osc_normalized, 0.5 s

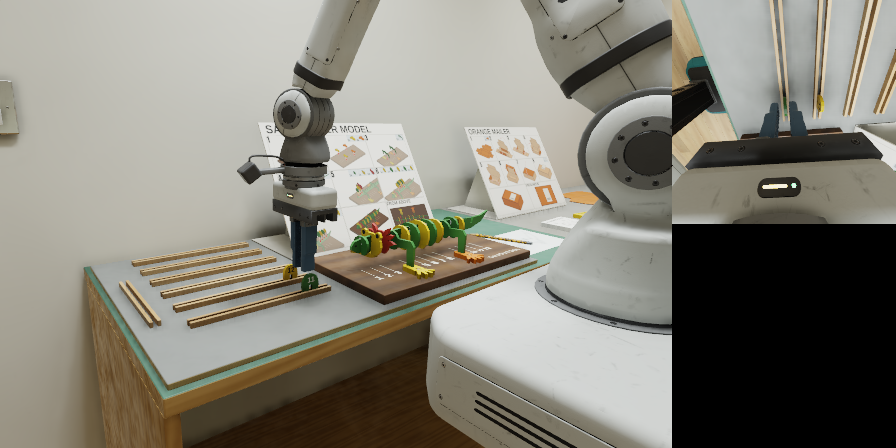R 448 147 69, 0 0 -100, 100 -2 0, 14. Base. Camera -97 521 293, 76 -61 -24, -62 -78 2

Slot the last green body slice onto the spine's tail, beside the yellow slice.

[0.013, 0.006, -0.107, 0.000, 0.000, 0.000, 0.74, 0.000, 0.000, 0.000]
